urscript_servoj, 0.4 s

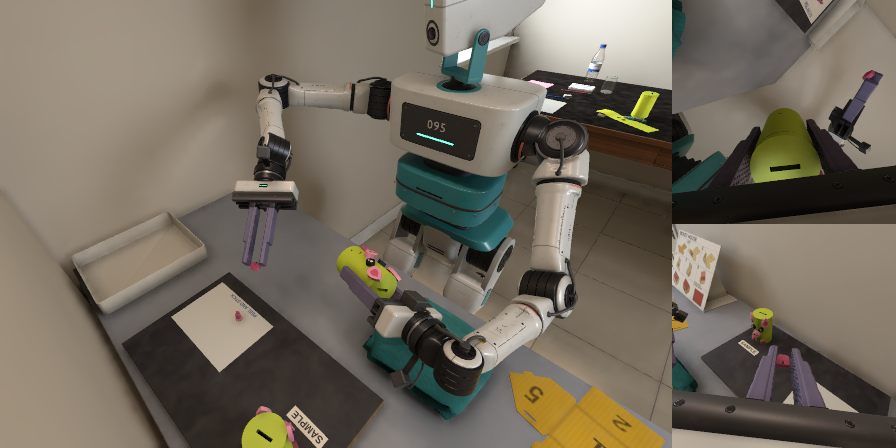R joints 100 49 -102 106 -120 28 42, 629 -90 246, 69 54 -48, 60 -80 -2, 21. L joints 42 21 -20 69 -67 97 70, 485 62 192, -26 -96 -14, 78 -29 56, 69. Torso joints 324. Base. Camera 848 382 715, -54 -57 -62, -70 71 -5
servoj([1.7439, 0.8578, -1.7865, 1.8424, -2.0895, 0.4885, 0.7297]) # right
rq_move(214) # right
servoj([0.7388, 0.3742, -0.3408, 1.2063, -1.1625, 1.6986, 1.2286]) # left
rq_move(118) # left
set_torso([0.324])
set_base([0.000, 0.000, 0.0000])

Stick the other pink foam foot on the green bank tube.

servoj([1.8018, 0.9125, -1.7728, 1.9641, -1.3958, 0.3807, -0.0349]) # right
rq_move(221) # right
servoj([0.7401, 0.3744, -0.3404, 1.2074, -1.1620, 1.6980, 1.2308]) # left
rq_move(126) # left
set_base([0.000, 0.000, 0.0001])
